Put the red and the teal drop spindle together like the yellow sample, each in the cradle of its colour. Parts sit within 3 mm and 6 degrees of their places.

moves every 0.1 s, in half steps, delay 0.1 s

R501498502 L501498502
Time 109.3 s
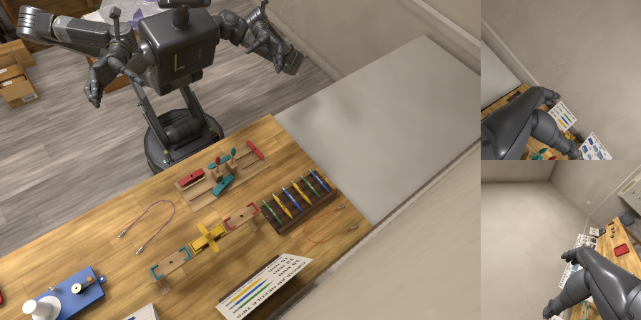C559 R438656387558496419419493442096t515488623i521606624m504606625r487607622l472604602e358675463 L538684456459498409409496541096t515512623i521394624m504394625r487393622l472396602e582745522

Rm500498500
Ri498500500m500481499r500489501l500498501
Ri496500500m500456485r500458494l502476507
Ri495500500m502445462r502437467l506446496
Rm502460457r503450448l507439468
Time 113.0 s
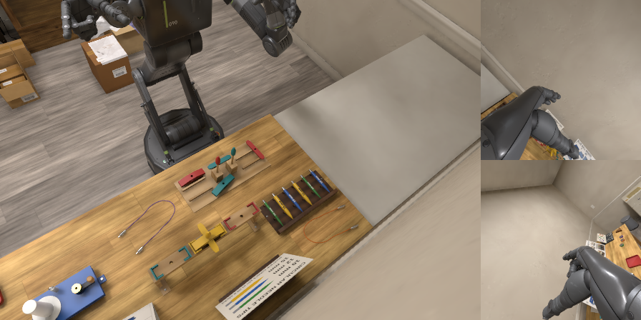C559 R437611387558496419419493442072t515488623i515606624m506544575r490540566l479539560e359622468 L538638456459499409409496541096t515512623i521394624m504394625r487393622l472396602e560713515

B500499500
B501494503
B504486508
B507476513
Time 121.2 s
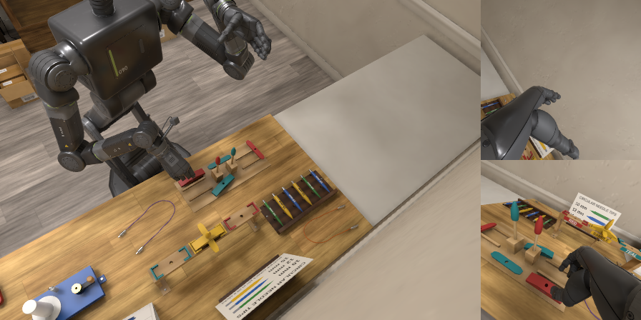C559 R477765388528595516567493426021t515522624i515572625m506544574r490540566l479539560e377757396 L516638416487498401401496513096t515512623i521394624m504394625r487393622l472396602e520713479

R503524511522512490500
R502518504514508492500
R502510501507506495500
hold
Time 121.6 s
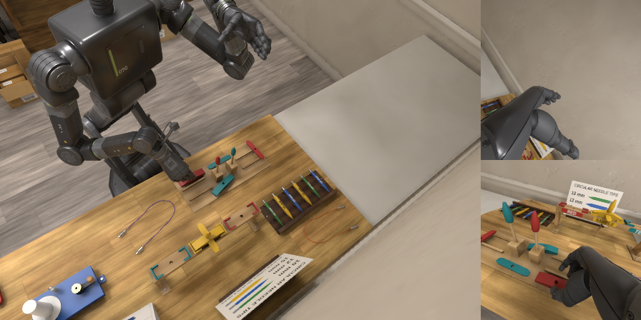C559 R478769390536589527560500420021t515522624i515572625m506544574r490540566l479539560e374759402 L516638416487498401401496513096t515512623i521394624m504394625r487393622l472396602e520713479

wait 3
R499498502
R499496502
hold
hold
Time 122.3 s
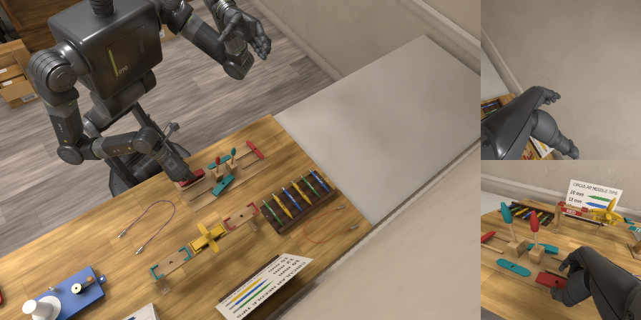C559 R478769391537589527559500419021t515522624i515572625m506544574r490540566l479539560e374759403 L516638416487498401401496513096t515512623i521394624m504394625r487393622l472396602e520713479

hold
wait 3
R504518498
R508536498500498500500e492500498
R507538499e492500498
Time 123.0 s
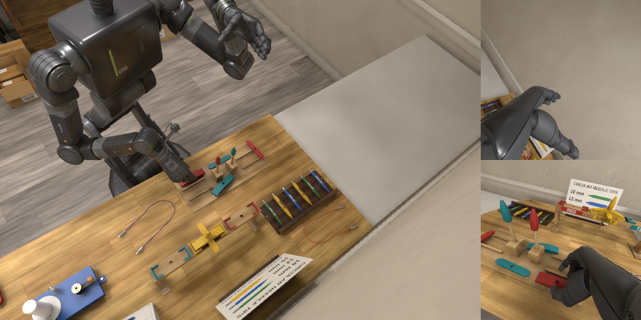C559 R479772390536589527559500419021t515522624i515572625m506544574r490540566l479539560e374759404 L516638417487498401401496513096t515512623i521394624m504394625r487393622l472396602e520713479

R506528501e495500502
R505520503
R505514503
R502508501
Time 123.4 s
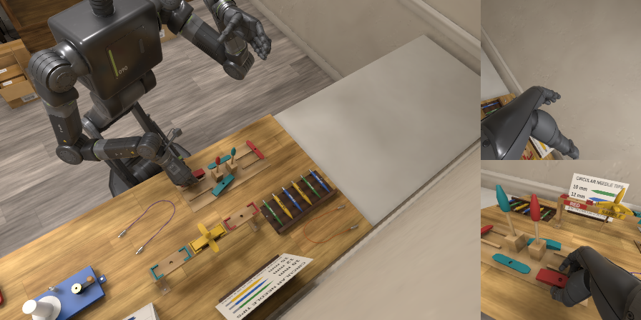C559 R480778390536589527560500420021t515522624i515572625m506544574r490540566l479539560e373759404 L516638416487498401401496513096t515512623i521394624m504394625r487393622l472396602e520713479

hold
Ri500500501
hold
R499502502500500500500
hold
R499502502
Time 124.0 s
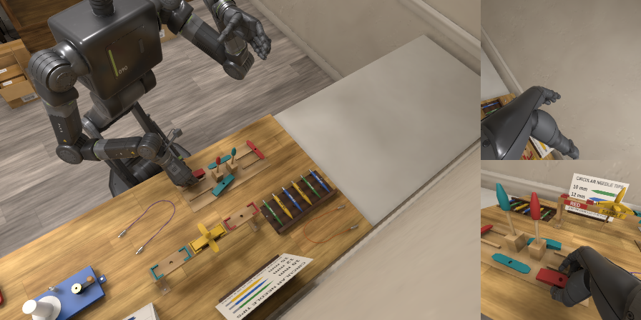C559 R481778390537589527560499420021t515522624i515572626m506544574r490540566l479539560e373759404 L515638417487498401401496513096t515512623i521394624m504394625r487393622l472396602e520713479

hold
Ri499501500
hold
hold
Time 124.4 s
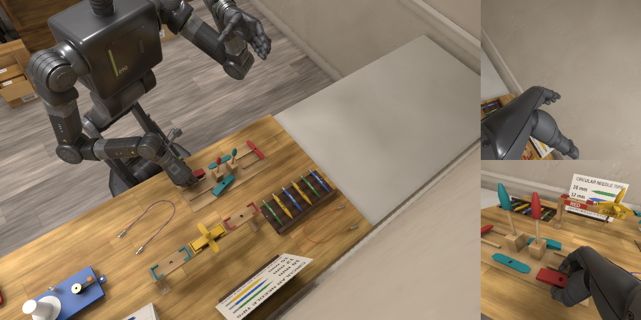C559 R481778391537589527560499420021t515522624i515572626m506544574r490540566l479539560e372759404 L516638417487498401401496513096t515512623i521394624m504394625r487393622l472396602e520713479

hold
Ri499500500
Rt500504500i500495500
hold
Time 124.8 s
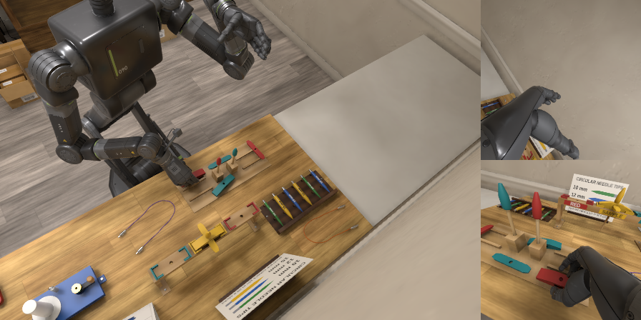C559 R481778391537589527560499420021t515522624i515573626m506544574r490540566l479539560e372759404 L516638417487498401401496513096t515512623i521394624m504394625r487393622l472396602e520713479

Rt500504500i500494500
Rt500503500i500493499
Rt500503500i500493499
Rt500503500
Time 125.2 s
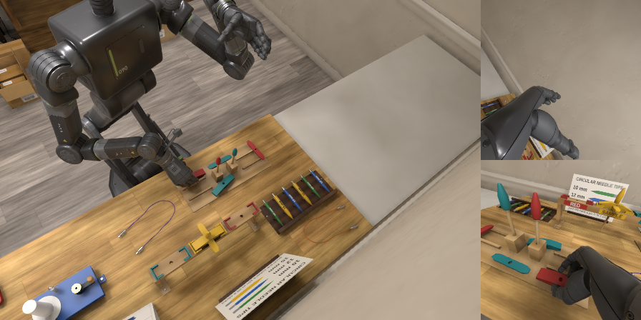C559 R481778390537589527560499420014t515527624i515567625m506544574r490540566l479539560e372759404 L516638416487498401401496513096t515512623i521394624m504394625r487393622l472396602e520713479

Rt500499500i500498500
Rt500504499i500496499r500500499l500500499
Rt500510498i501491498m500500497r500500497l501500497
Rt501514496i502487496
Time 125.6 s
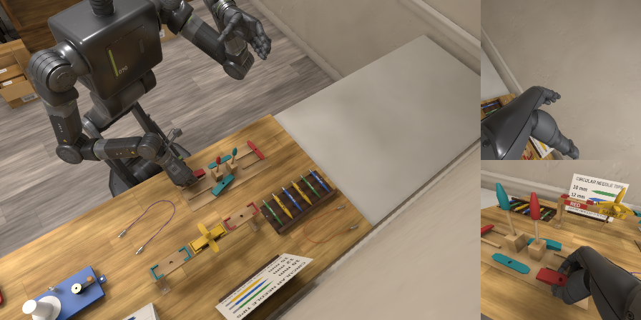C559 R481778391537589527560499420012t515527624i515565625m506544574r490540566l478539559e372759404 L516638417487498401401496513096t515512623i521394624m504394625r487393622l472396602e520713479

Rm500500497r500500497l501501497
Rt501513496i502486496m500500497r500500497l501500497
Rm500500497r500500497l500500498
Ri501487496m500500497r500500497l500500498
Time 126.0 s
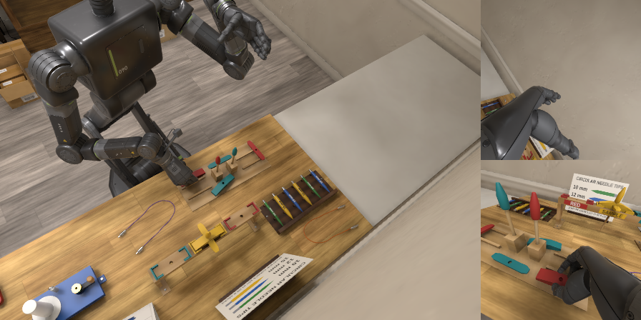C559 R481778391537589527560499420011t515528624i516564625m506544570r490540561l479539555e372759404 L516638417487498401401496513096t515512623i521394624m504394625r487393622l472396602e520713479

Rm500500497r500500497l500500498
hold
R498492499m500500497r500501498l500501498
R498470499
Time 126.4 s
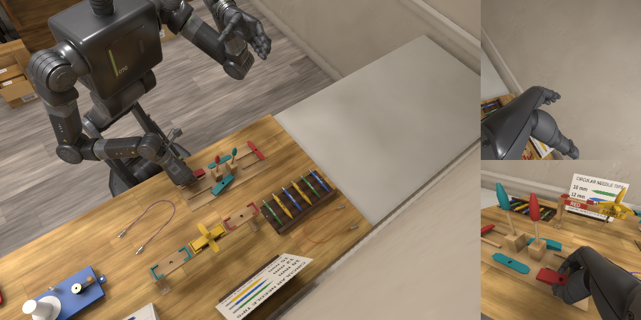C559 R481778391537589527560499420011t515528624i515564625m506544566r491540558l479539553e372759404 L516638417487498401401496513096t515512623i521394624m504394625r487393622l472396602e520713479

R507442492t501511497i501489497m500500497
R518420480t501507499i501494499m500501498r499501499l500501499
R529412466t501505499i501495499m500501499
R541410452m500501501r499502500l500501500
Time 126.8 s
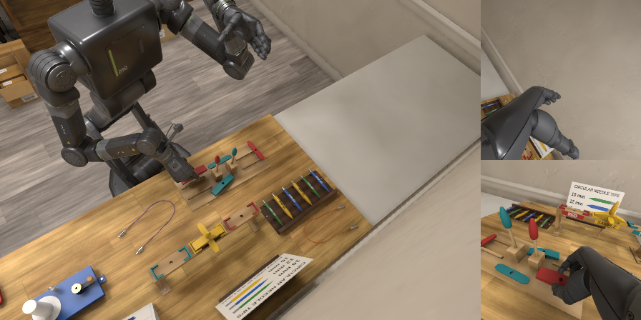C559 R483766388537589527560500420012t515528624i515565625m506544563r490541557l478541551e378759401 L515638417487498401401496513096t515512623i521394624m504394625r487393622l472396602e520713479

R550418444m500500502e584472433
R558428434r500501501l500500501e580460416
R562440427499502502500e574454422
R566448425e575454441
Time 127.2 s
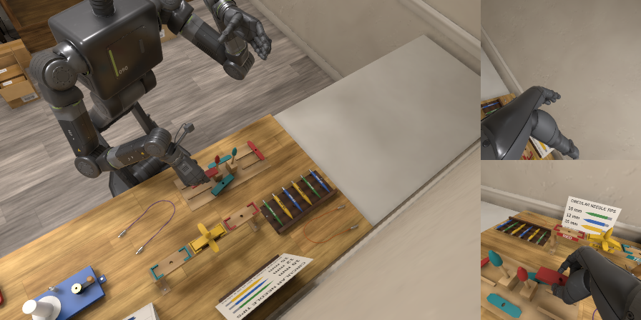C559 R494750376536589527560500420012t516528624i515565625m506544565r490543558l478541552e395753388 L516638416487498401401496513096t515512623i521394624m504394625r487393622l472396602e520713479

R568458424t500506499i501493498e570454457
R573468424t500508499i501492498e566452461
R574476422t500510498i501491498m500500499r500500499l501500499e554442450
R574486422t501512497i501490497e547440453
